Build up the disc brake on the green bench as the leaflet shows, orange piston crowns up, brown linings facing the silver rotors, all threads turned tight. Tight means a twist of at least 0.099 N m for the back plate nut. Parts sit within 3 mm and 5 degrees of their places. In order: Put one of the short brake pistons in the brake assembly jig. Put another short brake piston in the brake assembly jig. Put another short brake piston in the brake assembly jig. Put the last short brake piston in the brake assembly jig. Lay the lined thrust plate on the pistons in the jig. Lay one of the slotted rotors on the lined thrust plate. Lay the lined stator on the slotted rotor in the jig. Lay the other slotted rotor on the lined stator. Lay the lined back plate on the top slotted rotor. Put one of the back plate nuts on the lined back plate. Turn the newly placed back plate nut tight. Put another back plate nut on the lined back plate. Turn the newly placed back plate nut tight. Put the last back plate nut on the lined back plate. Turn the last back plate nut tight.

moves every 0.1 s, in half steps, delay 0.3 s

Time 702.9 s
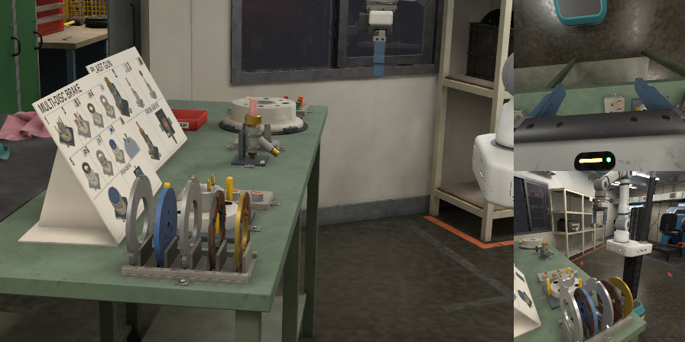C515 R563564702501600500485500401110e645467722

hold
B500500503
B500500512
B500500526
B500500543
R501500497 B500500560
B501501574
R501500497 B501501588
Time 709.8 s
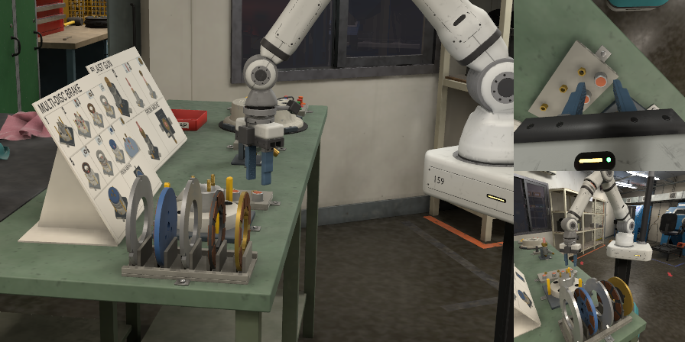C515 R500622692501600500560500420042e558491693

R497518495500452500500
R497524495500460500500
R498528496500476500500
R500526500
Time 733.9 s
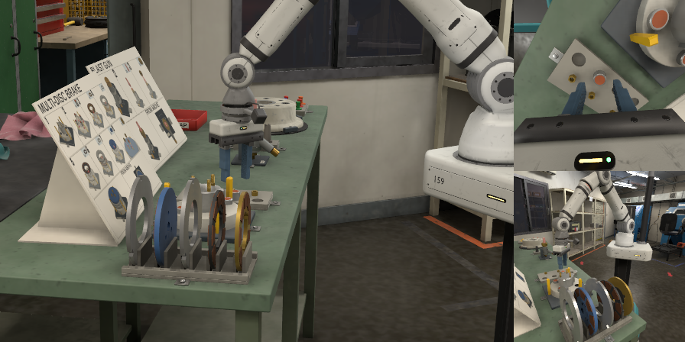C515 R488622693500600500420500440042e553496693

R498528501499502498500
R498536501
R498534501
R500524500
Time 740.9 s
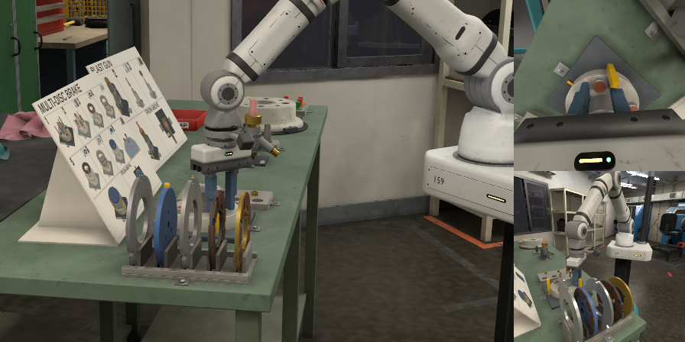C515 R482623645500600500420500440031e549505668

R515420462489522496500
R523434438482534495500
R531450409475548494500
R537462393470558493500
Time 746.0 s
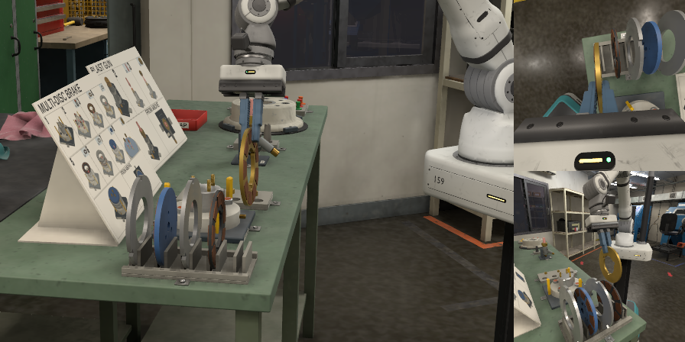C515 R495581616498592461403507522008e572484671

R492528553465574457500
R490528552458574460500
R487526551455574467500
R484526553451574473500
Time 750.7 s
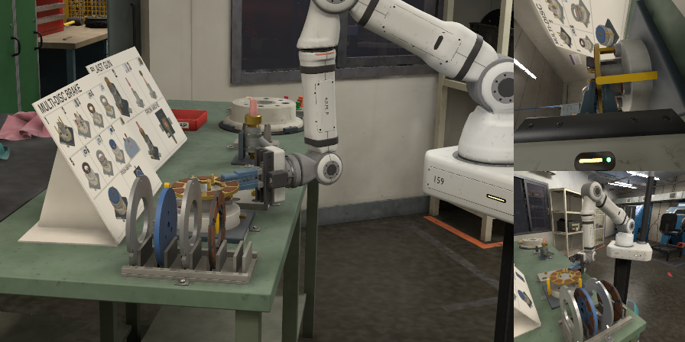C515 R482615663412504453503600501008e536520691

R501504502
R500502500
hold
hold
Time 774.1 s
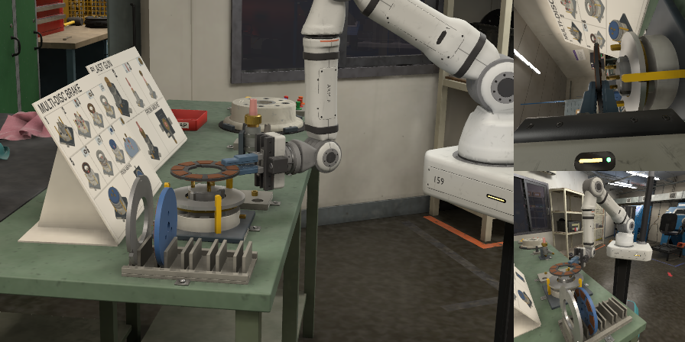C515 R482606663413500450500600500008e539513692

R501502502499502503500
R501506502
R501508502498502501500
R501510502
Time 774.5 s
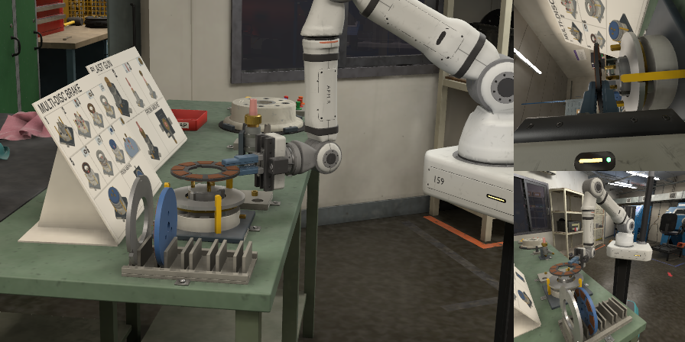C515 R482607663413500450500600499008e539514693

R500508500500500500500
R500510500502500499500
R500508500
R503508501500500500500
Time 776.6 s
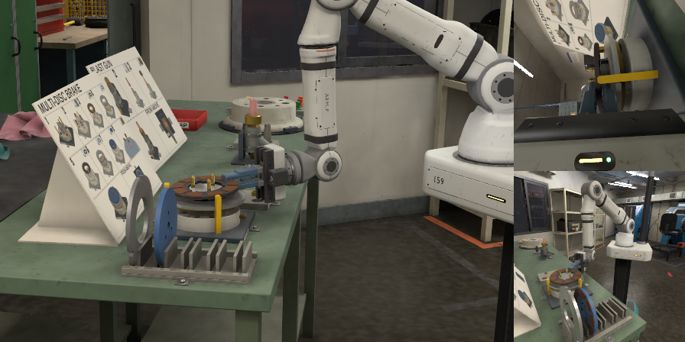C515 R482614663413506451505600503008e537518692

hold
hold
hold
hold
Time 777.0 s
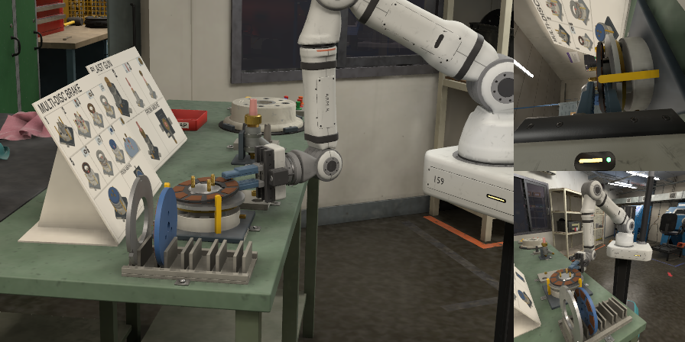C515 R482614663413505451505600502014e537518692

R504498503
R507498505
R512502507
R515504508
R521502510
R524498513
R526498516
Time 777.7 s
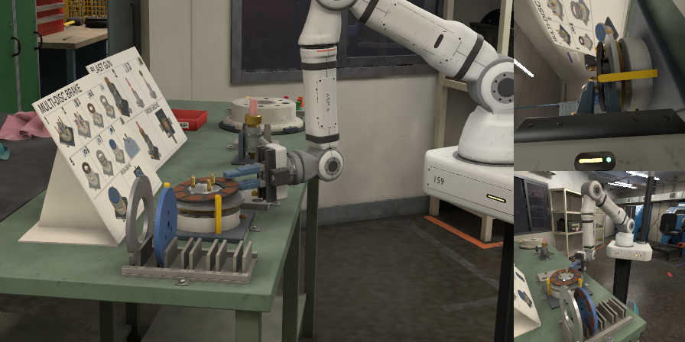C515 R483614664413505451505600502014e537518693

R526498516
R525496514
R521492510
R509476500505496502500
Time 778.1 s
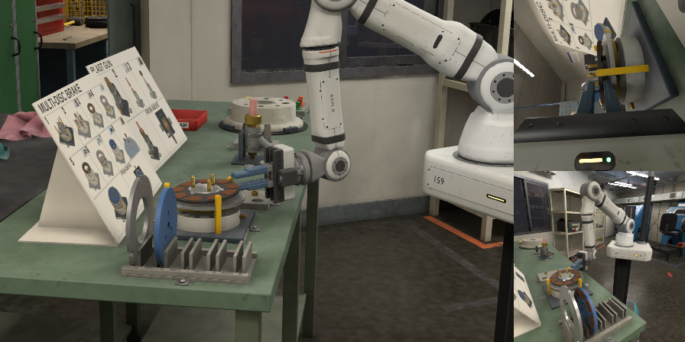C515 R487615666413505451504600502014e536518695

R496460487512488505516
R479454466525474510500
R466456445539460516500
R454462425555446522500
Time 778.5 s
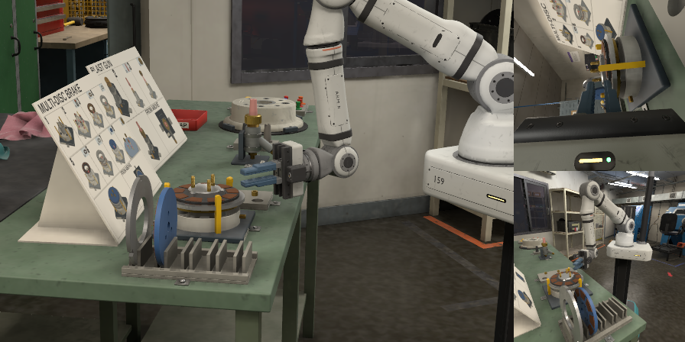C515 R491613668413505451504600503014e538516697

R447468410564436526500
R441472407570430530500
R440474409572428529500
R439474412575428530500
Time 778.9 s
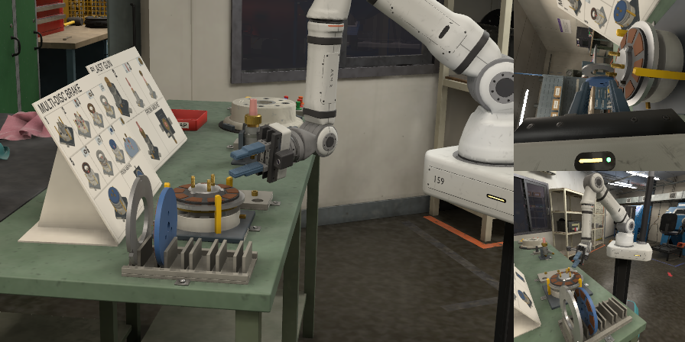C515 R485604657428512432490596528030e545505697

R439474416575428530500
R438474419573430531500
R437474422572430529500
R435474423572430529500
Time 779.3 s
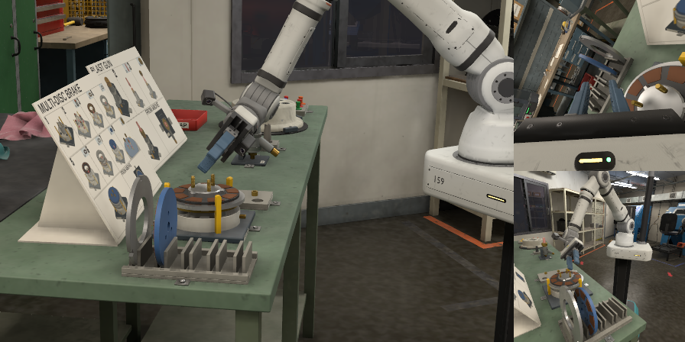C515 R473598638462539416450567554030e550500690

R436476429570432528500
R443482439560442526500
R454488451548454521500
R470500466531472514500
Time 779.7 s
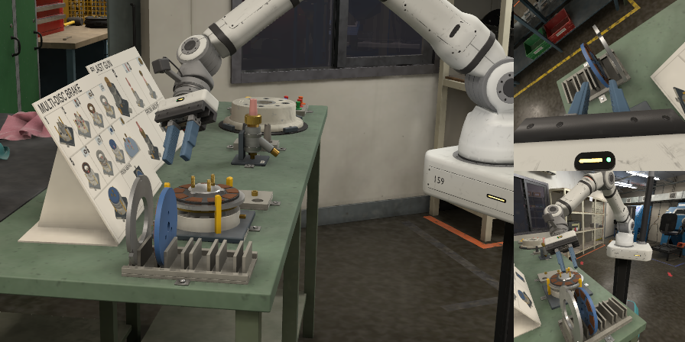C515 R460593622489574433414527543030e547505678

R482510478517484507500
R492512488
R497508495501498502500
hold
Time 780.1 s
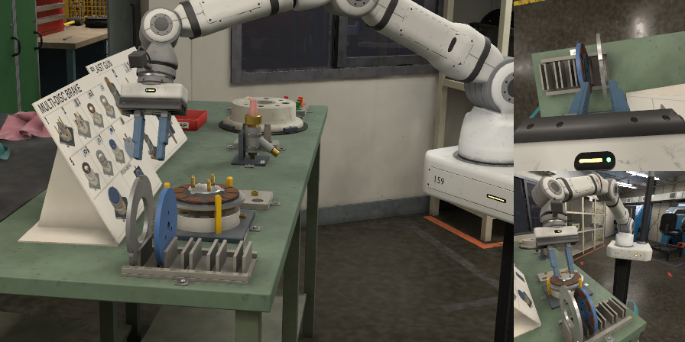C515 R451591611496592460401503517030e540520665

R500500500
hold
hold
hold
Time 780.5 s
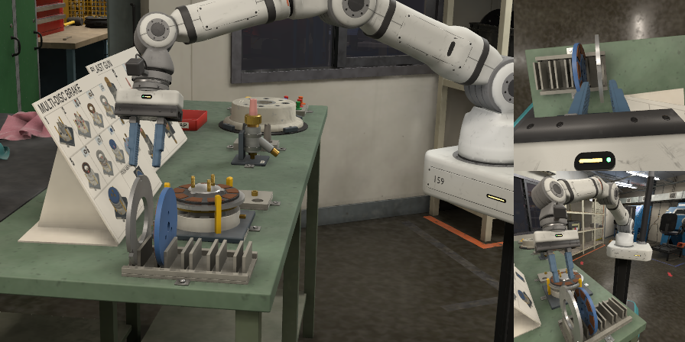C515 R450593610495593463401501514030e539524663

hold
R500504500
R500510496
R500520491
R498526487
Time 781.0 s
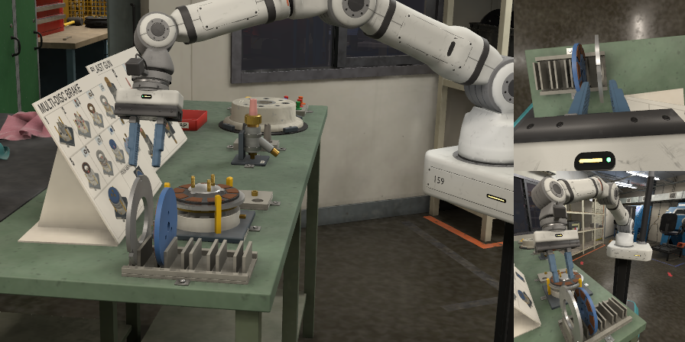C515 R450593610495593463401501514030e539524663

R498532487
R498534487
R499528489
R500520491
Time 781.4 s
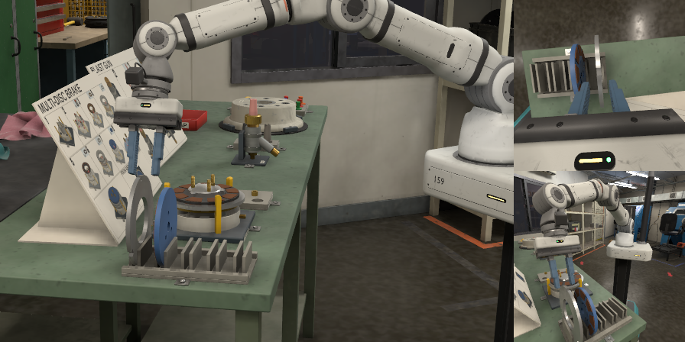C515 R449598608495593463401501514030e538526662

hold
R499502498
hold
R500500500500500500470
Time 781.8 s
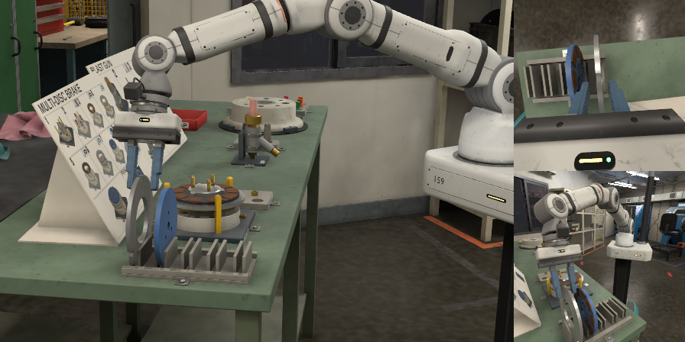C515 R449603606496593463401501514030e537530660

hold
hold
hold
hold
hold
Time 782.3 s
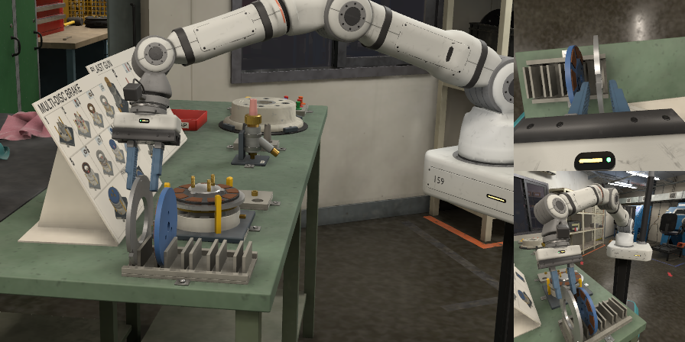C515 R449603606495593463401501514029e537530660

hold
hold
hold
hold
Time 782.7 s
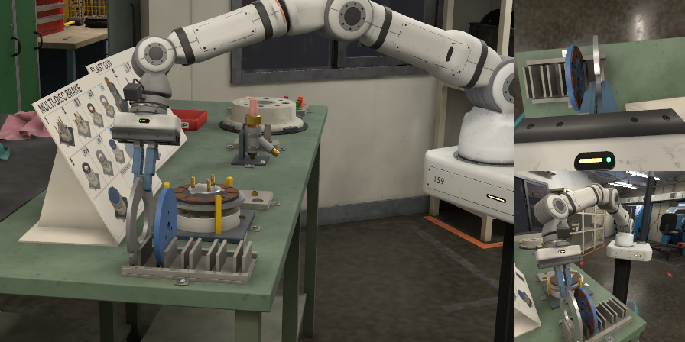C515 R449603606495593463401501514007e537530660

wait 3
R500500500
hold
hold
R500486500
R501470502
R502440513
R505416529
R510396553
R514398569499504498500
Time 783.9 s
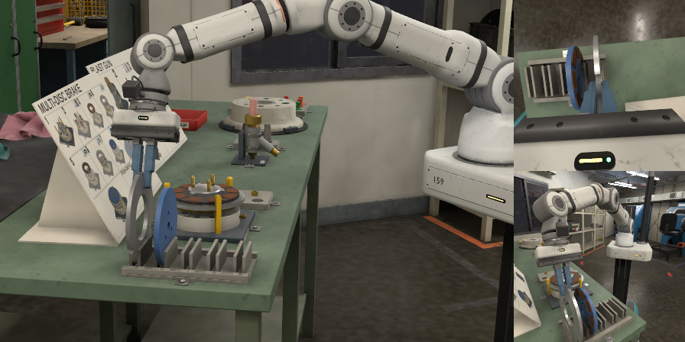C515 R449601606496593463401501514007e537530660

R517414576498514492500
R525438574494524483500
R534466568491538473500
R539488561485550465500
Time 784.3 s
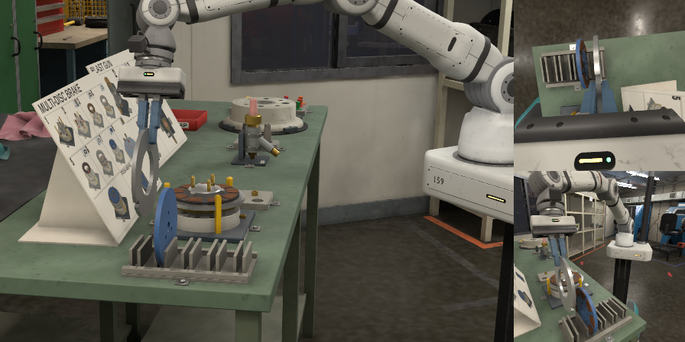C515 R451582617496593464401502516007e541518666

R545510551479562457500
R547524546471570454500
R548530543465574457500
R549530545458574460500
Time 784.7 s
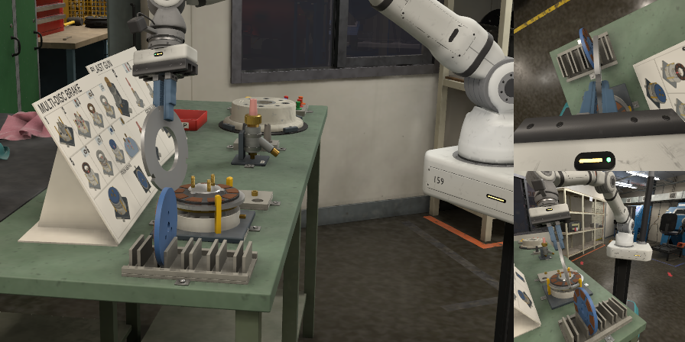C515 R458577630503590456413524542007e545508674

R544528545454574465500
R541530547450572471500
R538528546447572479500
R538528546444572485500
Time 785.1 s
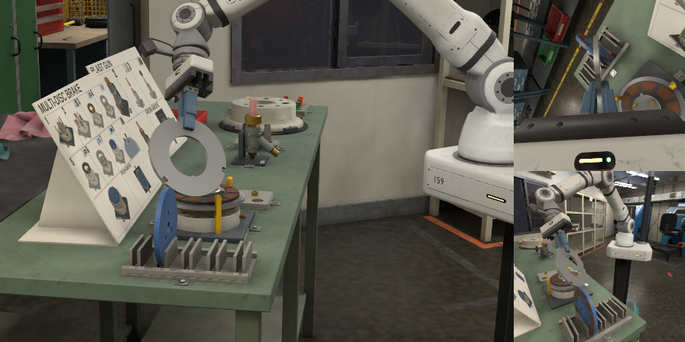C515 R467584638499574433455559567007e550500685

R536526547443570492500
R534526550444568499500
R532526551445568507500
R531526554447570515500
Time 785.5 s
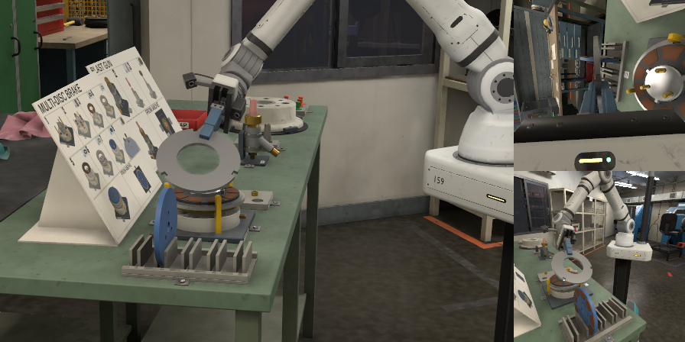C515 R474590647466547418497586551007e556493694

R527530551455560518500
R521534543466548517500
R513538527478530513500
R508538512487516511500
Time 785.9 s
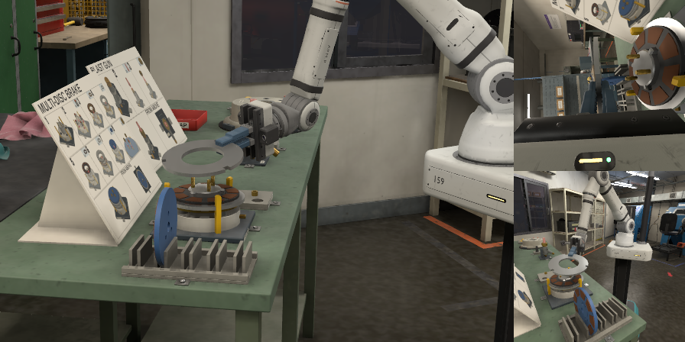C515 R480596658425514435507599514007e552497696

R504530503
R501522502
R500508500
hold
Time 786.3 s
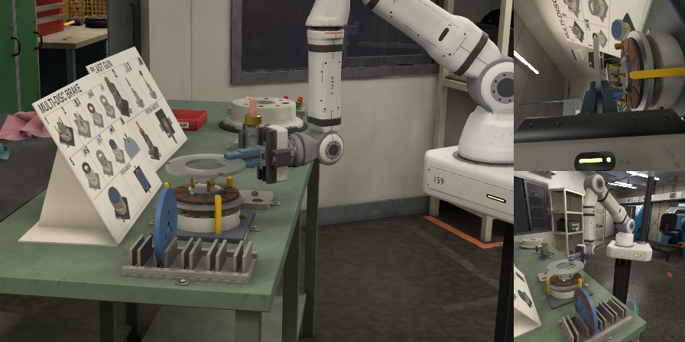C515 R483604663413502450501600501007e542509693

hold
hold
hold
hold
R502496499497502504500
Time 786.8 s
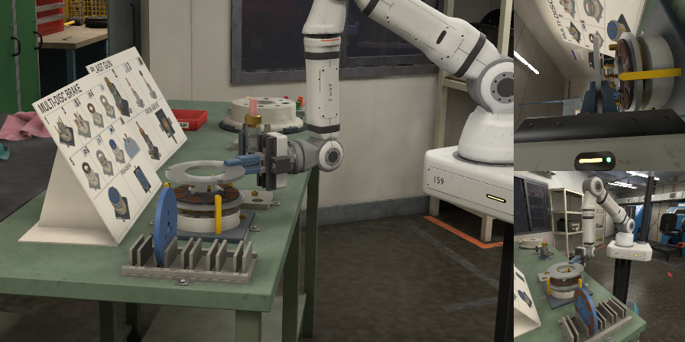C515 R483607663414502450501600501007e540513693

hold
R500498500495504504500
R498498501495508504500
R500502500496508506500
R502504499
R501506502
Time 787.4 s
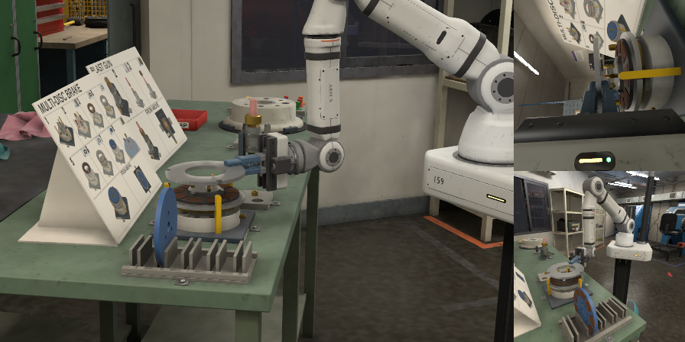C515 R483607663413501451501600500007e539513692

R499506503498500501500
R500508500
R502506499
R502506499
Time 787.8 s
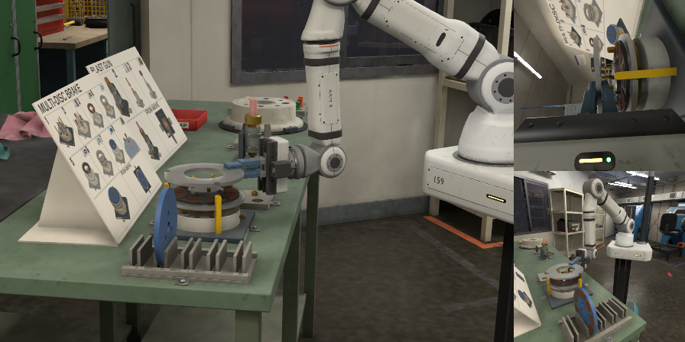C515 R483609663411500454500600500007e538516691

R501508502
R500508500
R501506502
hold
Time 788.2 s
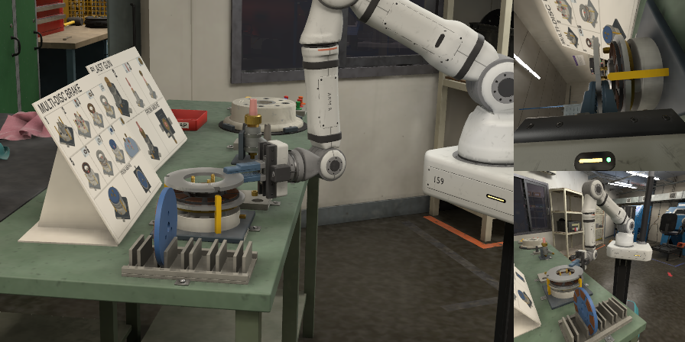C515 R483611663411501454501600500007e537517690

R502498499
R500496500
hold
hold
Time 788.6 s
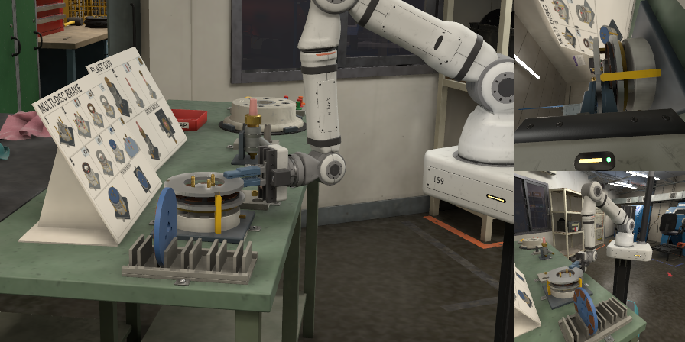C515 R483613663411501454501600500007e536519691

R500496500499502503500
R500498500500502500510
R500498500500500500506
hold
hold
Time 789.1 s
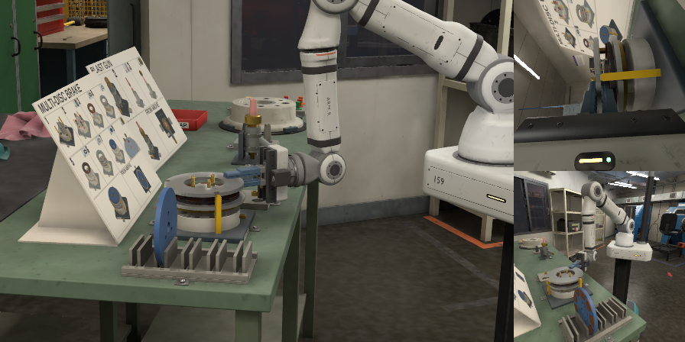C515 R483613663411501455501600500007e536519690

hold
hold
R505498502
R511498504
R518498509
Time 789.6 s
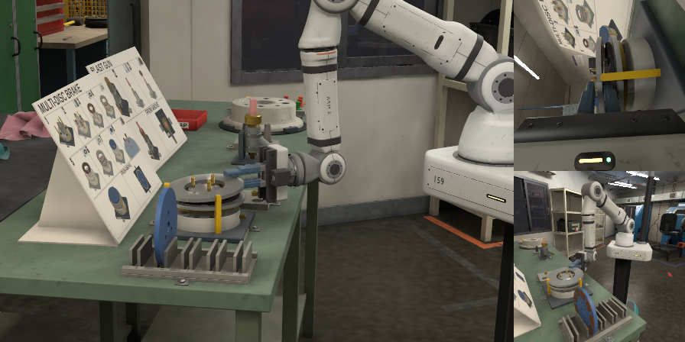C515 R483613663411501454501600500013e536519691

R524500513
R524504513
R523506511
R527508514
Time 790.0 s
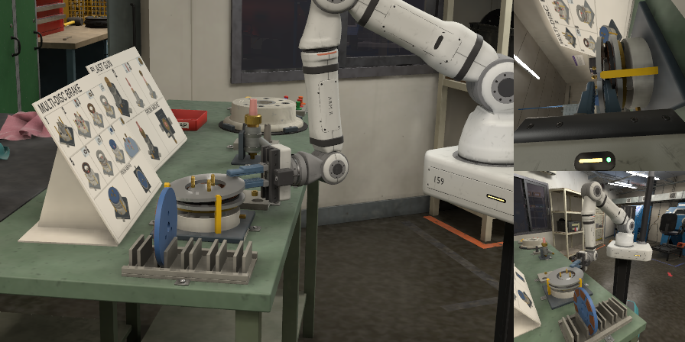C515 R485613664411501454501600500013e536519691

R529508515
R527494514
R519480506
R505468493508492503500
